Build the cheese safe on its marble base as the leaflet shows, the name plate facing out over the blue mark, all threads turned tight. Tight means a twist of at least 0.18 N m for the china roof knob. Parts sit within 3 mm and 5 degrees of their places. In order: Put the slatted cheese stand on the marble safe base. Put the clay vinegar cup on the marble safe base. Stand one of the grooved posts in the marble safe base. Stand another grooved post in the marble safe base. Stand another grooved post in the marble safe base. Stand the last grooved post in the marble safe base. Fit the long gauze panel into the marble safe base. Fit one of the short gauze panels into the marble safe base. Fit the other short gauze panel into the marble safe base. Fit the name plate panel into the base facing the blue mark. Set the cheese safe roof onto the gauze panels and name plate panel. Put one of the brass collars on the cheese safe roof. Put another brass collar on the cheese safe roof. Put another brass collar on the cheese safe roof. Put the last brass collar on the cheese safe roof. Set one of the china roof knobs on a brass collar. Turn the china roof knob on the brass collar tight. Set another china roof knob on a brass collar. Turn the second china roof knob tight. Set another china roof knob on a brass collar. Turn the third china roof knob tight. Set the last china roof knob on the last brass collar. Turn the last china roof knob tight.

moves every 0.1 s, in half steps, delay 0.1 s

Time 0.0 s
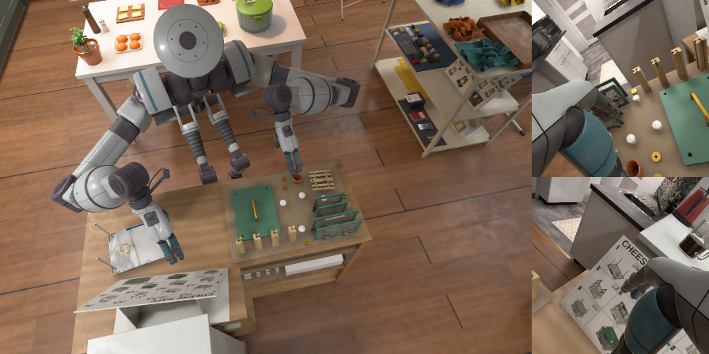C559 R415741342500600500543500410119t521486652i530630654m506630655e311749392 L512753427500600501458499591119t522514652i530370654m506370654e584751513

hold
R500496500 L500496500
R500486500e496484502 L500488500e496500495
R501474502e494468505 L500476500e492496493
R499464503e492456506 L501464502e490486494
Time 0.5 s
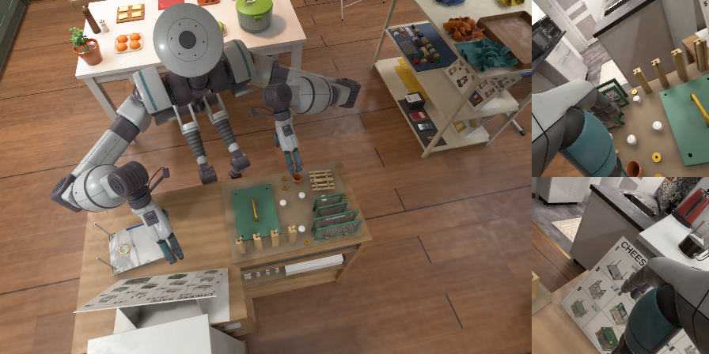C559 R415738342500600500543500410119t521486652i530630654m506630655e311748392 L512751427499600501458499591119t522514652i530370654m506370654e584751512

R499456503e496452506 L499456503e492476493
R498446501e497448504 L500448500499500498500e491468491
R499442498e499446503 L500444500e492464488
R499450498e499452503 L500450500e492466493
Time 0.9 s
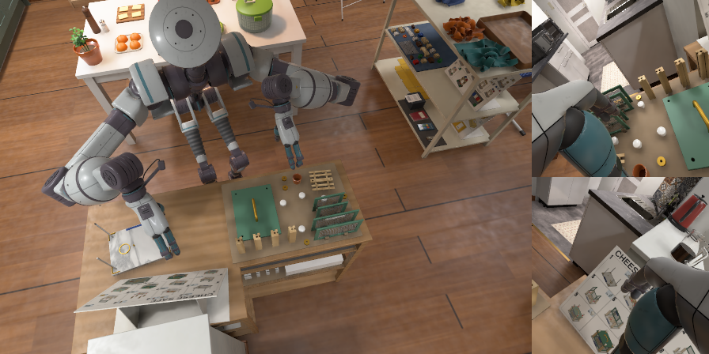C559 R415728343500600500543500410119t521486652i530630654m506630655e311738393 L512741427500600500458500591119t522514652i530370654m506370654e582746511

R500456500497500499500e498454505 L499456498e495466498
R500458500e496454506 L500458500e494464501
R500454500e498450505 L500454500e496462500
R500452500e499450503 L500452500e496460500
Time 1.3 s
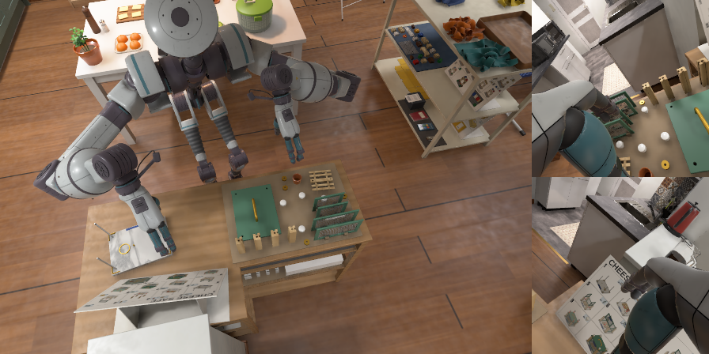C559 R415718342500600499543499410119t521486652i530630654m506630655e310727394 L512731427500600500458500591119t522514652i530370654m506370654e581739510

R500452500e499450503 L500454500e496462500
R500458500e498454505 L500458500e495464503
R500456500e498452505 L500454500e495460503
R500454500e498450505 L500454500e495460504
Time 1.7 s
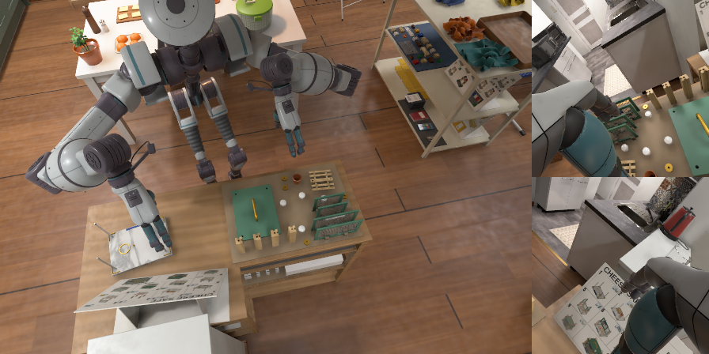C559 R415708342500600499543499410119t521486652i530630654m506630655e310717395 L512721427500600500458500591119t522514652i530370654m506370654e580730510

R500452500e498448505 L500454500e495460504
R500456500e496450506 L500454500498500501500e494460505
R500458500e497452508 L500456500e494462505
R500462500e495454509 L500462500e493464508
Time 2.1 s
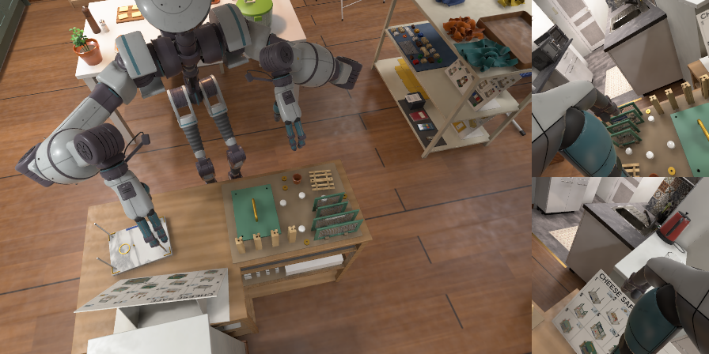C559 R415698342500600499543499410119t521486652i530630654m506630655e310706396 L512711427500600499458500591119t522514652i530370654m506370654e578721510

R500462500e496452511 L500464500e492464506
R500466500e496454511 L500466500e490466507
R500476500e494458512 L500474500e491472513
R502490499502500499500e494468512 L502488499502500499500e491484513
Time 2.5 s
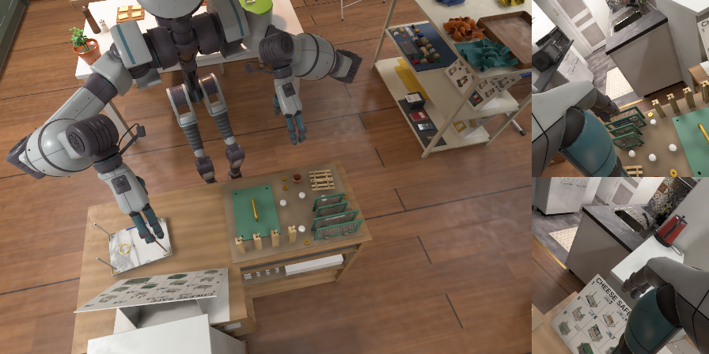C559 R415691342500600499543499410119t521486652i530630654m506630655e309696398 L512704427500600500458500591119t522514652i530370654m506370654e577714512

R501502497503500501500 L502500499e492498506
R501506497 L499504498e497506499
hold
hold
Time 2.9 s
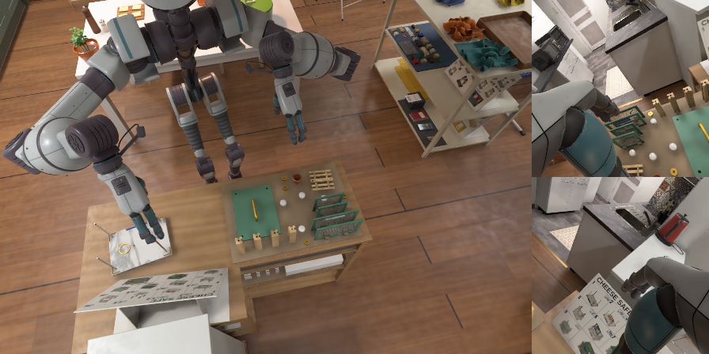C559 R415691342499600501543501410119t521486652i530630654m506630655e309692399 L512704427500600501458499591119t522514652i530370654m506370654e575713514

hold
hold
B500503497
B501509491
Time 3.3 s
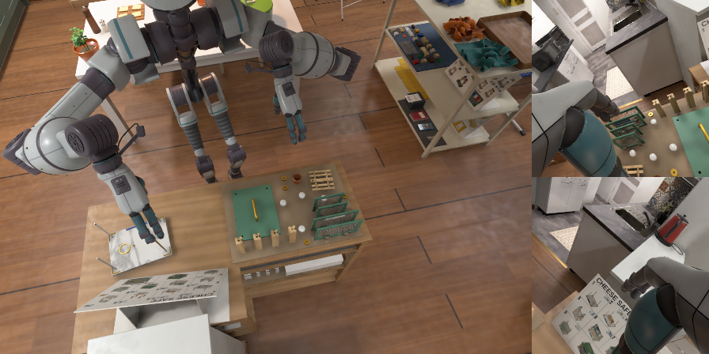C559 R415691342500600500543500410119t521486652i530630654m506630655e309692399 L512703427500600500458500591119t522514652i530370654m506370654e575712513

B502515484
L505500502 B503521479
B504525474
B505529470
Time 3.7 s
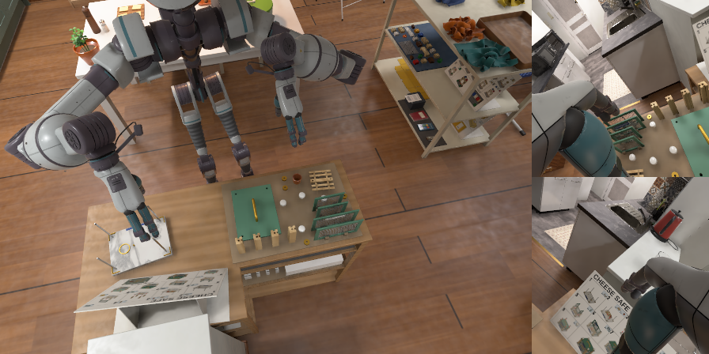C559 R412691344500600500538500408119t521486652i530630654m506630655e308692405 L513703424500600500463500593119t522514652i530370654m506370654e580712508

B505532467
B505535465
B505536463
B506536462
